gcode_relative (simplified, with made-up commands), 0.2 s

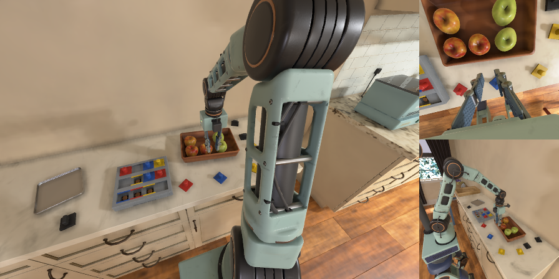R 467 -53 134, 1 0 -100, 0 -100 0, 30. Base. Camera -1 110 637, 70 -22 -68, -30 -95 0

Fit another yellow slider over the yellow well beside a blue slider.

G91 G1 X1.6 Y-5.4 Z-0.6 A0.0 B0.0 C-0.5 S29.5
